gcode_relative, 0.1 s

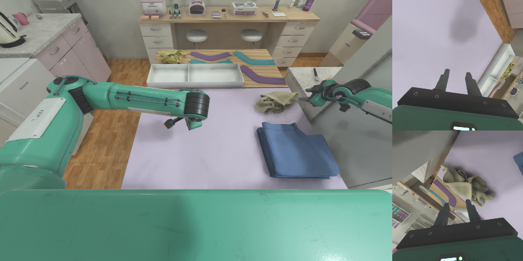R 672 -560 997, 70 3 -71, -60 56 -57, 41. L 509 37 1007, 46 20 -86, 80 33 51, 40. Base. Head 0 56. Camera 126 -3 1489, 55 0 -83, 0 -100 0

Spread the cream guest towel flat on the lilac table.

T1 G91 G1 X-0.8 Y-0.6 Z-4.2 A-2.7 B0.0 C3.0 S43.8
